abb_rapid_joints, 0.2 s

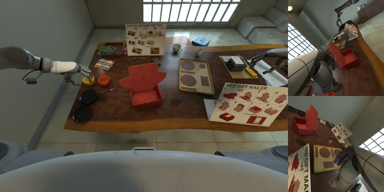R joints 30 79 -15 66 107 -77 -54, 583 -673 331, 0 0 -100, 76 65 0, 50, tips 13 18 134, 25 84 136, 6 84 136, -12 84 132. L joints 45 98 -56 128 122 -33 -42, 493 328 323, 7 -16 -99, -42 89 -17, 49, tips 13 -18 134, 25 -83 136, 7 -83 135, -12 -84 131. Torso joints 822. Base. Head 0 57. Camera 124 -1 756, 54 0 -84, 0 -100 0
T_ROB_R: MoveAbsJ [29.8,79.1,-14.6,66.2,107.1,-76.7,-54.0], vmax, fine, tool0;
T_ROB_R: g_MoveTo 50.1;
T_ROB_R: Set_thumb [13.2,17.8,134.4];
T_ROB_R: Set_index [24.7,84.3,135.9];
T_ROB_R: Set_middle [6.5,83.8,135.7];
T_ROB_R: Set_ring [-11.6,84.0,131.6];
T_ROB_L: MoveAbsJ [45.4,98.2,-56.2,127.7,121.5,-32.7,-41.7], vmax, fine, tool0;
T_ROB_L: g_MoveTo 48.6;
T_ROB_L: Set_thumb [13.3,-18.3,133.8];
T_ROB_L: Set_index [25.2,-83.1,135.5];
T_ROB_L: Set_middle [6.8,-83.2,135.1];
T_ROB_L: Set_ring [-11.7,-83.6,131.4];
Set_torso [821.5];
Set_base [0.0,0.0,0.0];
Set_head [0.0,57.2];

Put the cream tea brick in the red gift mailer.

T_ROB_R: MoveAbsJ [30.8,79.6,-16.0,64.9,107.3,-76.6,-54.3], vmax, fine, tool0;
T_ROB_R: g_MoveTo 50.0;
T_ROB_R: Set_thumb [13.1,17.0,134.1];
T_ROB_R: Set_index [24.6,84.4,135.9];
T_ROB_R: Set_ring [-11.6,84.6,131.6];
T_ROB_L: MoveAbsJ [45.4,98.1,-56.2,127.7,121.5,-32.7,-41.7], vmax, fine, tool0;
T_ROB_L: Set_thumb [13.1,-18.6,134.0];
T_ROB_L: Set_index [25.2,-83.3,135.6];
T_ROB_L: Set_ring [-11.6,-83.7,131.4];
Set_head [0.1,57.1];
